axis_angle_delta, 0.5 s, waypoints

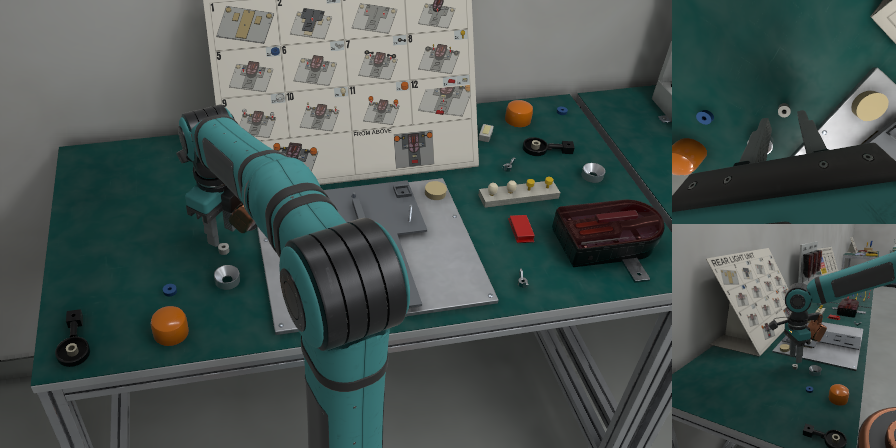R 590 105 52, 0 0 -100, 70 -71 0, 38. Base. Camera -460 141 1035, 71 -17 -68, -23 -97 1

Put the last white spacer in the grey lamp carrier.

position: 0.0 0.0 -3.8; rotation: 0.45 -0.88 0.17 0.1
